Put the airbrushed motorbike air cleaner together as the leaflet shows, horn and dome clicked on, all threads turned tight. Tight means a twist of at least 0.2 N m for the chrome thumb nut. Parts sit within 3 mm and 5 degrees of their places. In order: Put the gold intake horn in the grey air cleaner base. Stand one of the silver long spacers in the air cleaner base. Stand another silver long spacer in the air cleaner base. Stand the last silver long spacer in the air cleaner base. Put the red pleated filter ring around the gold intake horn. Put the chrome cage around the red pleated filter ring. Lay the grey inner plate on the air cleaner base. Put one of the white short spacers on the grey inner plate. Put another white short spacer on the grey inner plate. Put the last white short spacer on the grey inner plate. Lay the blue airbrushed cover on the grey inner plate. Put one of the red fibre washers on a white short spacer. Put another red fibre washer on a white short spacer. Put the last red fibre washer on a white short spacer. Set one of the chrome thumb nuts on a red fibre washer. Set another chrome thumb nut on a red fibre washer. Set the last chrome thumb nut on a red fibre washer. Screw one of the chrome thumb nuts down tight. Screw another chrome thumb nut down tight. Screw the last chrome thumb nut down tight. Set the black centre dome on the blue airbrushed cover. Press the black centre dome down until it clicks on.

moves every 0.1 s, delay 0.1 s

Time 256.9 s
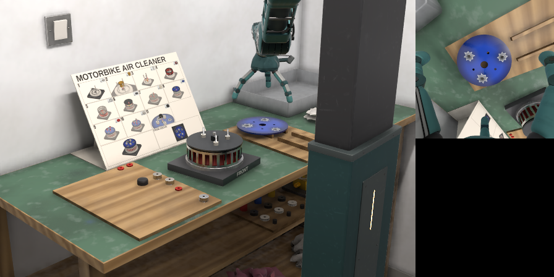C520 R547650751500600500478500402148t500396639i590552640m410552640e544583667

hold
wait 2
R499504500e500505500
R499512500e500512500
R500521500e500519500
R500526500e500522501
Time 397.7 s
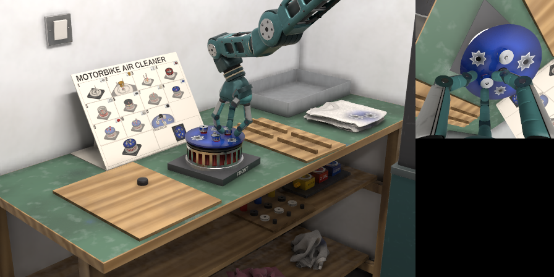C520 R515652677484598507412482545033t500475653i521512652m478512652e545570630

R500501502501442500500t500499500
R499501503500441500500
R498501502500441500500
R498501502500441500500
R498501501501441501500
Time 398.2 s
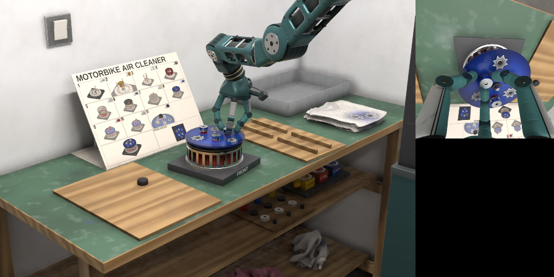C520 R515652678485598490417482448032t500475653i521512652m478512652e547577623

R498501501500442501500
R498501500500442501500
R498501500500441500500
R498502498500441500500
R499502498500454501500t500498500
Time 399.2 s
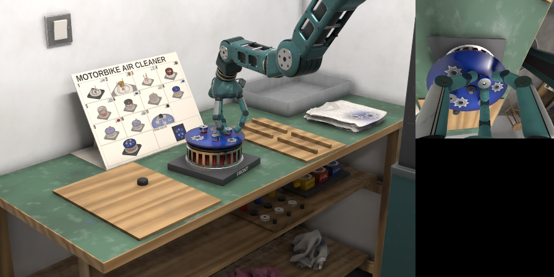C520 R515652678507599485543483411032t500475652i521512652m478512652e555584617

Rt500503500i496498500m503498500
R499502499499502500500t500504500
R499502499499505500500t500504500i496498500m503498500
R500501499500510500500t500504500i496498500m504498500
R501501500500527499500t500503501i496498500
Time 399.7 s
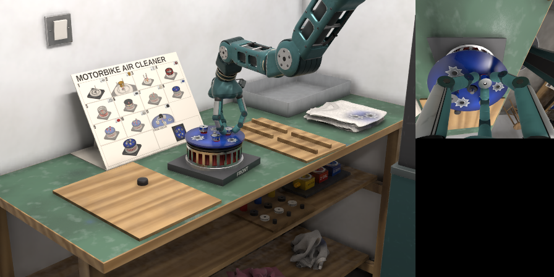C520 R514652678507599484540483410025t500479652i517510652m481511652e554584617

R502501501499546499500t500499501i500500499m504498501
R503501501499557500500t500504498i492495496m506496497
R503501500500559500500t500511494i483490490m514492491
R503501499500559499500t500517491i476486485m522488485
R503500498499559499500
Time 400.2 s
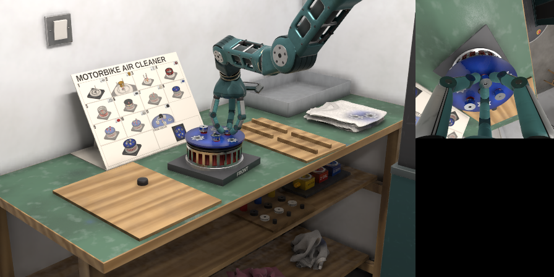C520 R514653678493598483468482407020t500482651i516509652m484509652e551582618

R503500498499559499500
R502500497500559499500
R502499497500559499500m520488487
R502499497500559500500
R501500497499559500500
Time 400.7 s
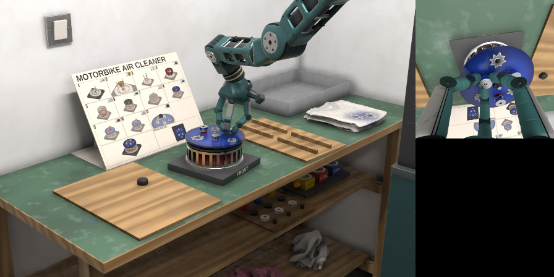C520 R515653677483598497403483481018t500483651i515509652m484509651e546575625

R501500497499559500500
R500499497499558500500
R499499497500559500500
R499499497500559501500
R499499497500559501500
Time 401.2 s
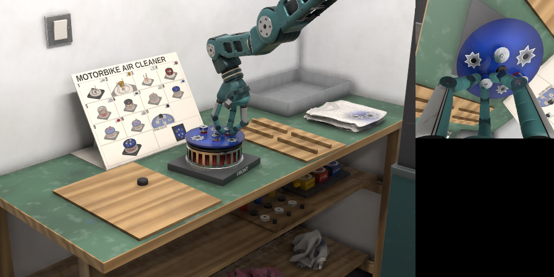C520 R515653677489599513434483573018t500483651i515509652m484509651e544568632

R498499498500559501500
R498499499499560501500
R498499499500559501500
R498499500500559501500
R498499500501559501500
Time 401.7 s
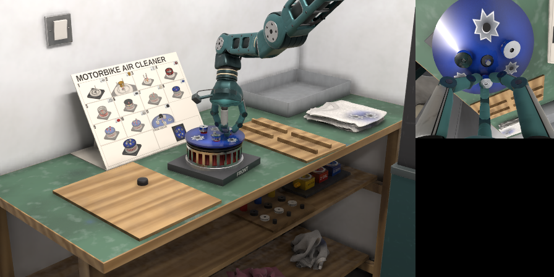C520 R514653677506598516529482594018t500483651i516509652m485509651e549572630

R498499501501560501500t500514493m520490488
R498499501501560501500m520490488
R499499502501560501500m520490488
R499499502501559501500m520490488
R500500502501559500500m520490488
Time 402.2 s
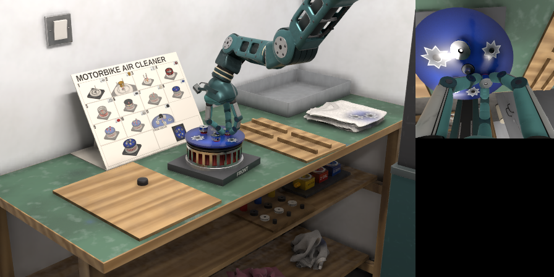C520 R514653677518598503596482523018t500483651i516509652m485509651e554580624

R501500501502559500500m520490488
R502499501502557500500m520490488
R502499500501539500500m520491488
R502500500501516500500m520491488
R502499499501503500500m520491488
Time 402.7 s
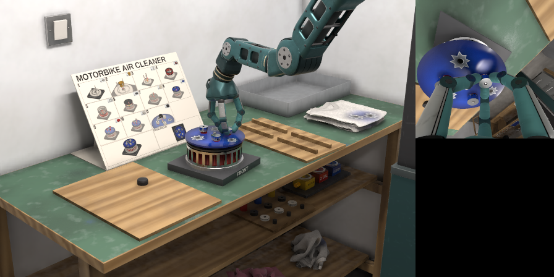C520 R514653677513598488575482436018t500483651i516509652m485509651e555584618

Ri476486485m520491488
Ri477486485m520491488
Ri477486485m520491488
Rt500512494i480488488m517492490
Rt500505498i491495496m508497497
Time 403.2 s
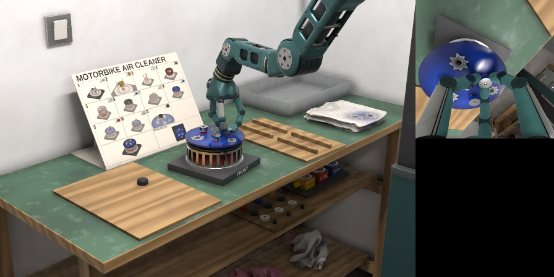C520 R514653677513598488573483434018t500483651i516509652m485509651e555584617

R501499499500498500500t500499500i501500500m499500500
R501499499500495500500t500499500
R501499500500491500500t500499500i501501500m499501500
R500499500501475500500t500499500i502501500m498501500
R498499499501456500500t500498500i503502500m497501500
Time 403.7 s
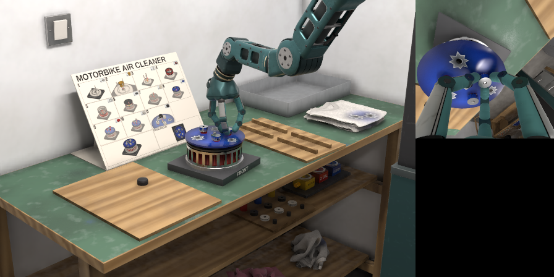C520 R514652677513598488577482438023t500480651i517510653m483510652e555584618

R498499499500444500500t500498499m498501499
R498499499500441501500
R499499499500441501500
R500500499500441501500t500499501i501501500m498501501
R501500499500442500500
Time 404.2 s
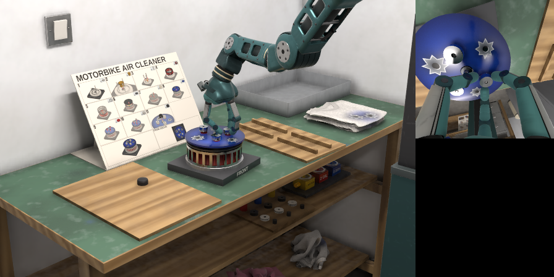C520 R514652677517598504596482523028t500477651i520512653m481511651e554581623

R501499499500442500500t500499501
R501499499500441500500
R502500499499441500500
R502500500499441500500t500499501
R502500500500442500500
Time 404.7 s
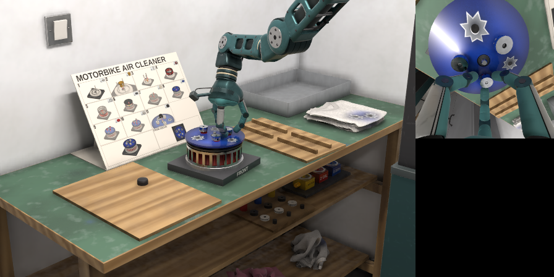C520 R514652676505598517529482594031t500477652i521512653m480512652e549573629

R502500500500442500500
R502500500500441500500t500499500m499501500
R502500501500441500500
R501500502500441500500t500498500
R500500502500441500500
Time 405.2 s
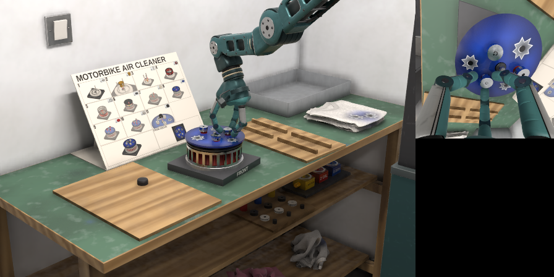C520 R515652677488598513434482573032t500476652i521512653m479512652e545569631

R500500502500442500500
R501500502501442500500
R500500502501441500500t500500501
R499501501501441500500
R499501501500441500500
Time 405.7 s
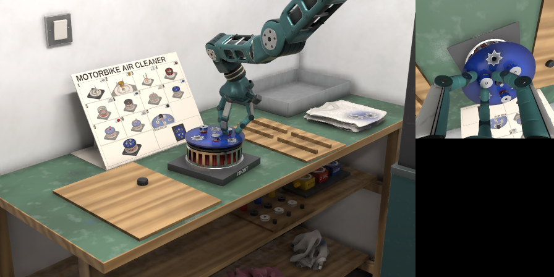C520 R515652678482598496404482480033t500475652i521512653m479512652e546575625

R499501501500441500500
R498501502500442500500
R498501501500442500500t500499500
R498501500500441500500
R498502499500441501500
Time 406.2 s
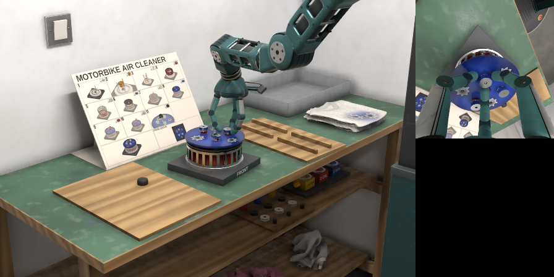C520 R515652678495598483468482407032t500476653i521512653m479512652e551581619

R498502498500443501500t500499500
R499502498501460501500
R500502499500482501500
Rt500498501
hold
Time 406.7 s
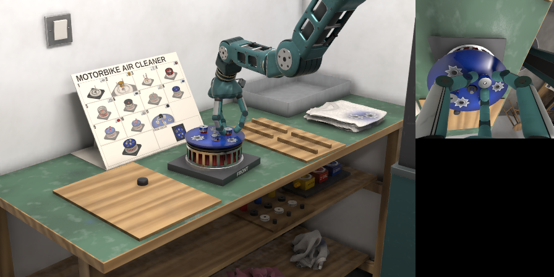C520 R514652678507599485543483411032t500477652i521512653m479512652e554585617

Rt500499501i498499500m501500500
R500501499500501499500t500503501i495497500m504498501
R500501499499503499500t500504501
R501502499499505499500t500504500i495497500m504498500
R501502499499509500500t500505500i497499500m505497500
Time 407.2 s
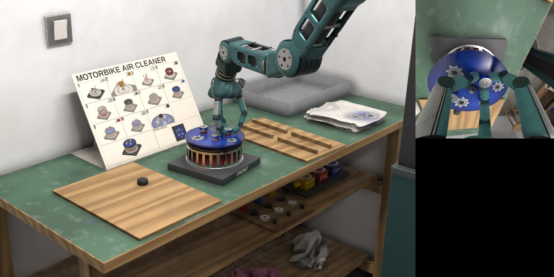C520 R514652678507599485542483411026t500479653i518510653m481511653e554584617

R501502500499525500500t500505500i499500499m505497499
R502501500499544500500t500504498i492495496m507496496
R503502500499556499500t500510494i483490490m515491491
R503502499500560499500t500517490i475486484m523487485
R503501499500560499500i476486485
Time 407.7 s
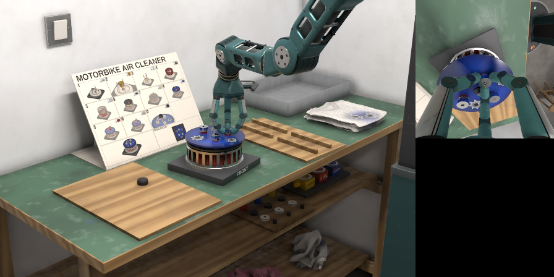C520 R514652678498598482491482402020t500483652i516509652m484510653e552583618

R503500499500559499500i477487486
R503500499499559499500t500515493i479488488m521488488
R502500499499559499500i479488487m521488487
R502500498500559499500t500516492i478487486m522487486
R502500497500559500500
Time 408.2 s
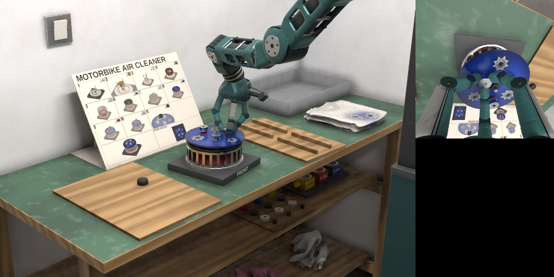C520 R515653677484598493411482459019t500483651i515509652m484509652e547577623

R502500497499559500500
R501500497499559500500
R501500497499559500500
R501500497499559501500
R500500497499559501500
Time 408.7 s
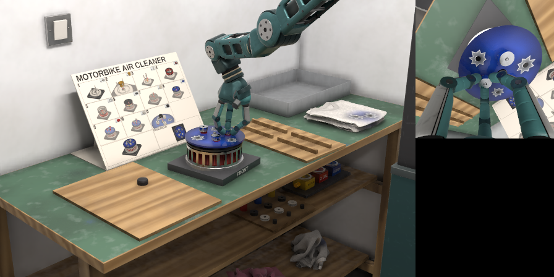C520 R514653677486598511419482556019t500483651i515509652m484509652e544569630

R500500497499559500500
R499500498499559500500
R499500498500559501500
R499500498500559501500
R498500499500559501500
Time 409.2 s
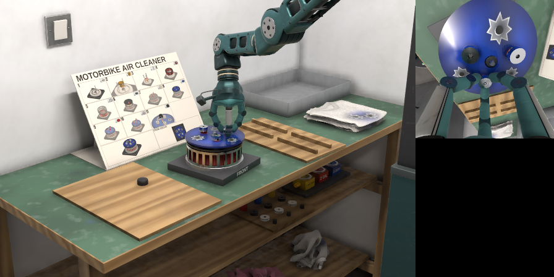C520 R514653677502598517507482598018t500483651i516509652m484509652e547570632

R498500499500559501500
R498500500501560501500
R499500500501560501500
R499500501501560501500
R499500501501559500500
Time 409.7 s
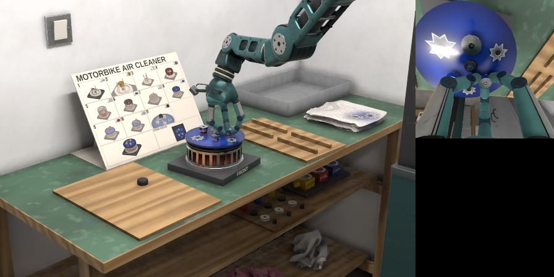C520 R514653677516598507588482544018t500483651i516509652m485509652e553578625

R499500501501559500500
R501500501501559500500
R502500501501558500500
R501500500501541500500
R501500500502518500500
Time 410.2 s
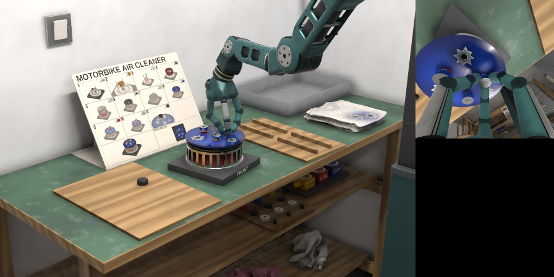C520 R514653677515598489583482447018t500483651i515509652m485509652e555584619

R501500499501504500500
hold
hold
R500500499500499499500t500514493i481488488m518490489
R500500499500498499500t500506498i492495496m508496496
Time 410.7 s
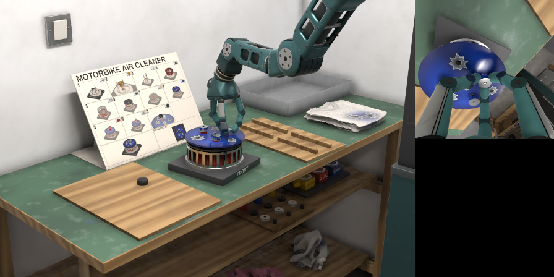C520 R514653677512599488573483434018t500483651i515509652m485509652e556584617

R500499499500494500500t500499500i501500500m499500500
R500499500500488500500t500499500
R499499499500470500500t500498500i501501500m499501500
R498499498500451500500t500498500i502501500m499501500
R498499498500440500500t500497500i503502500m497502500
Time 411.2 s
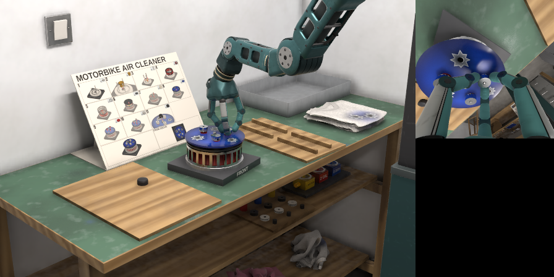C520 R514652677515598491585482450023t500480652i517510653m483510652e555584618

R499500498500438500500
R499499499500438501500t500497500
R500499499499438501500t500498500
R501500499499438501500t500499500
R502500499500438500500i501501500m499501500
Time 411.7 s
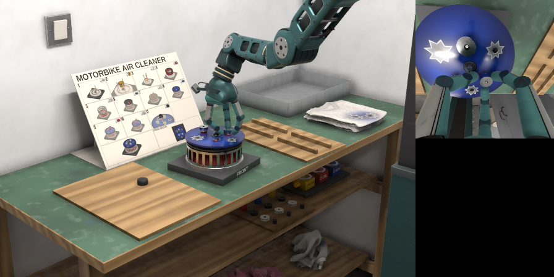C520 R514652677515598509584482551030t500476652i520512653m480511652e553578625

R502500499500439500500
R502499499500438500500
R502499499500438500500
R502500500500438500500t500499501
R501500501500439500500
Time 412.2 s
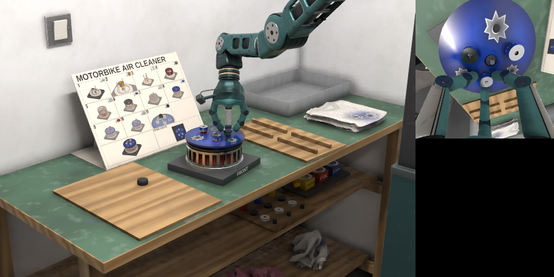C520 R515652676499598518494482598031t500476652i521512653m479512653e548571631

R501500501499439500500
R501500501500438500500
R501500502500438500500
R501500502500438499500t500499500
R501500502501438500500
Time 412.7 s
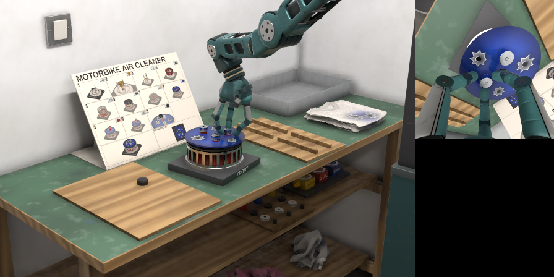C520 R515652677483598507410482540032t500476652i521512653m479512653e545570629

R500500502501438500500
R499501501500439500500
R498500502500439500500
R498501501500439500500
R498502500501438500500
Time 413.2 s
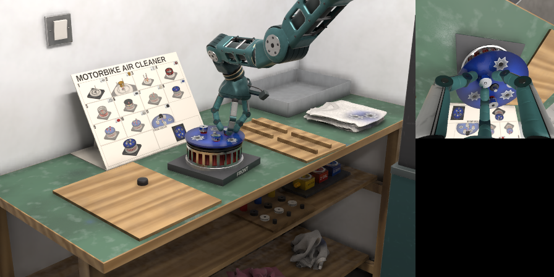C520 R515652678486598488423482439032t500475652i521512653m479512653e548578622

R498502499501442500500
R499502499501463500500
hold
R500502500499498501500t500499501
hold
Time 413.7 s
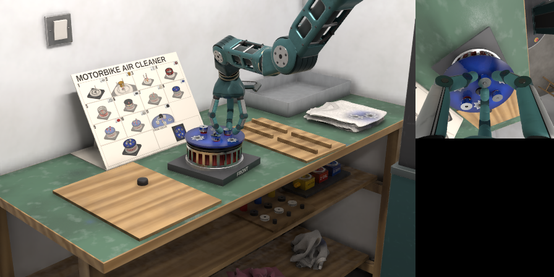C520 R515652678498599484487484402032t500476652i521512653m479512653e552583617

Rt500498501
Rt500501501i497498500m503499500
Rt500504501i495497500m504497500
R500502498499503500500
R500502498499506500500t500505500i495497500m505497500
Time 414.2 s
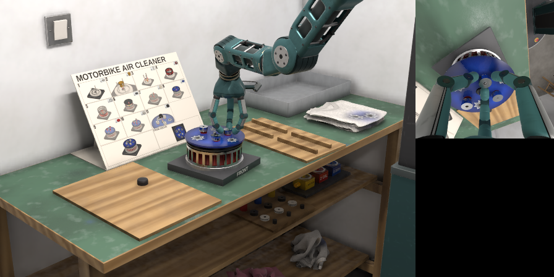C520 R515652678497599483488483402027t500478652i519511653m481511653e552583617

R500502499499512500500t500505500i495497500m500500499
R501502499499530500500t500504498i494497497m505497497
R502502498499549500500t500512494i483490490m517490491
R502501498499560499500t500519489i473485481m526485484
R502501498499562499500t500522488i471483479m528484481
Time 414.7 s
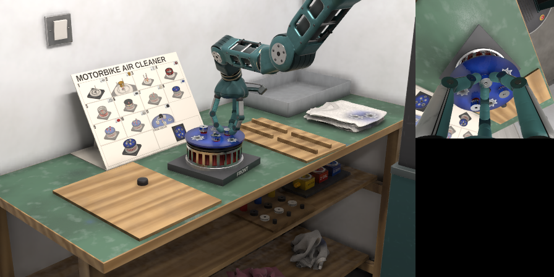C520 R515653678490598485451482415020t500483652i516509653m483510652e550581619

R502500497499562499500t500521488
R501500497500561500500i471483479
R501500496500561500500
R500500496499561500500
R499500497499561500500
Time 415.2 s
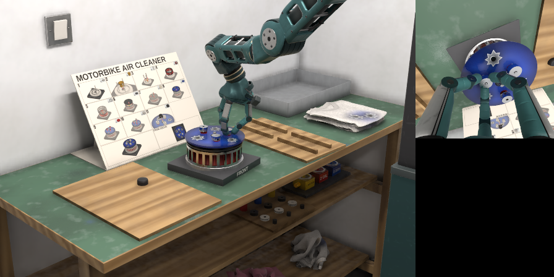C520 R515653677482598501402482504018t500485651i516509652m484509652e545573626

R499500497499560500500
R498500498500560500500
R498500498500560500500
R498499499500561500500
R498499499500561500500
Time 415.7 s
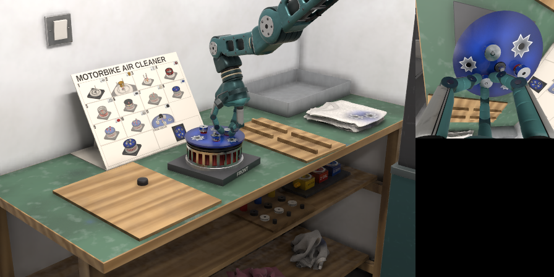C520 R515653677492598516456482588018t500485651i516509652m484509652e545568632

R498500500500561500500
R498500501500561501500t500519489m527486482
R498499501500562501500m527486482
R499500502500561501500m527486482
R499500502501561500500m527486482
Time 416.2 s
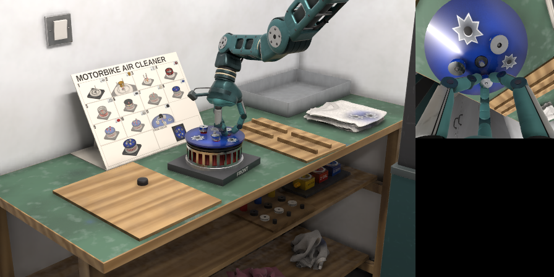C520 R514653677510598514557483580018t500485651i516509652m484509652e551574628

R500499502501562500500i470484478m528486482
R500500502501562500500m528486482
R501500502501561500500i470484478m527486482
R503500500501561499500i471484479m529486481
R503500499501558499500t500518490i472485479m530485480
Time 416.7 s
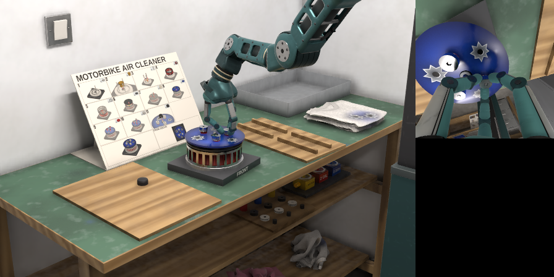C520 R513653678517598497598483489017t500485651i515508652m483510653e555581622

R502500498501539500500i472485480m530485480
Ri472485480m530485480
R501500499i471485479m529486480
R502500499501501499500i471484479m528487481
Ri470484479m528487481
